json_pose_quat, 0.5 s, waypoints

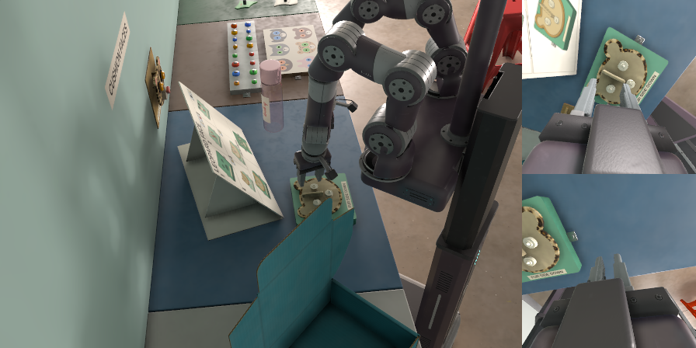R 357 -38 101, 0 0 -100, 59 -81 0, 20. L 289 172 127, 17 -13 -98, -60 -80 0, 45. Base. Camera -261 1121 1229, 44 -57 -70, -83 -56 -6
{"right": {"position": [0.357, -0.038, 0.101], "rotation": [0.000, -0.952, -0.307, 0.001], "gripper": 0.020}, "left": {"position": [0.289, 0.172, 0.127], "rotation": [0.033, 0.944, -0.313, 0.100], "gripper": 0.045}, "base": [0.000, 0.000, 0.000]}

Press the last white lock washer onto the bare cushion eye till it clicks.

{"right": {"position": [0.357, -0.037, 0.101]}, "left": {"position": [0.267, 0.234, 0.139], "rotation": [0.032, 0.944, -0.313, 0.096]}}
